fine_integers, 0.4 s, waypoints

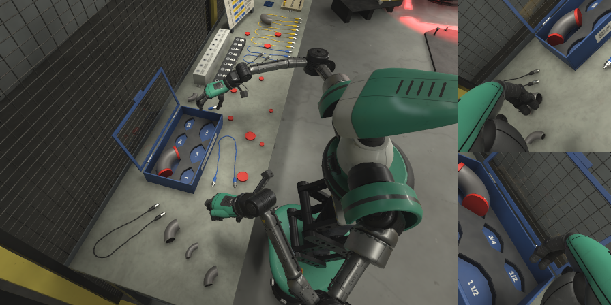R 564 -368 130, 28 -1 -96, 92 29 26, 66, tips 15 6 124, 24 87 125, 6 87 125, -10 41 66, -21 40 59. L 470 172 196, 0 1 -100, -91 42 0, 70, tips 15 -4 124, 24 -89 125, 6 -90 125, -10 -40 66, -21 -39 60. Base. Camera 450 546 1020, 2 -60 -80, -100 -3 0
56431,-36782,12987,17244,23320,2348,6583,1492,612,12442,2375,8700,12533,578,8690,12548,-982,4058,6561,-2105,3958,5919,46977,17203,19554,-16860,26414,51,7045,1522,-412,12447,2366,-8937,12516,597,-8976,12508,-971,-3987,6575,-2107,-3948,5957,0,0,0

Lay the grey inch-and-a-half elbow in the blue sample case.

48341,-51420,12873,14505,27132,692,6591,1500,507,12420,2376,8731,12534,579,8723,12546,-985,4057,6562,-2078,3955,5921,46985,17202,19563,-16858,26409,59,7091,1514,-379,12435,2375,-9002,12525,595,-8960,12506,-977,-4031,6555,-2172,-3948,5899,-2,-9,0
